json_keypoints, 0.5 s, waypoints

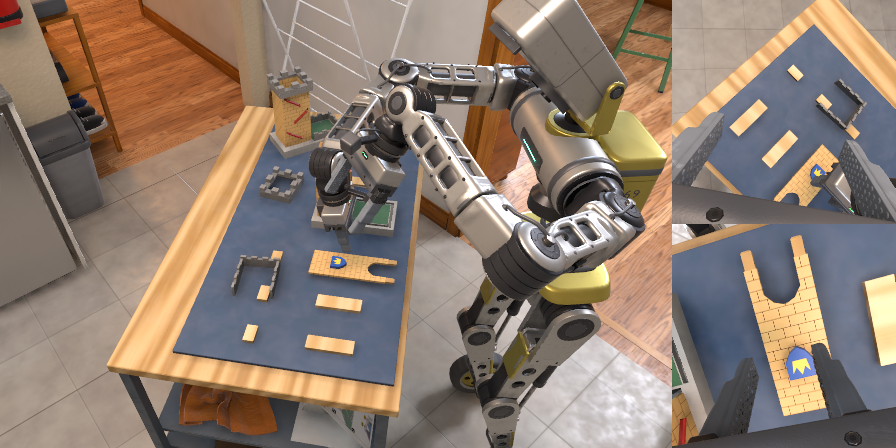R 472 -3 106, -21 5 -98, 27 96 -1, 45. L 495 166 354, 49 11 -86, 33 -94 7, 95. Base. Camera 553 884 1001, -4 -72 -69, -100 7 0
{"right": {"points": [496.7, -8.7, 223.0, 462.8, -34.4, 106.2, 480.4, 28.2, 105.4]}, "left": {"points": [435.7, 152.5, 457.7, 513.7, 111.6, 358.1, 476.1, 219.7, 350.3]}, "base": [0.0, 0.0, 0.000]}

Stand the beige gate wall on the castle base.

{"right": {"points": [498.8, -5.8, 215.4, 437.1, -22.0, 108.7, 483.4, 21.6, 95.1]}, "left": {"points": [435.7, 152.7, 457.7, 513.7, 111.7, 358.1, 476.1, 219.8, 350.2]}, "base": [-0.1, 0.0, 0.000]}
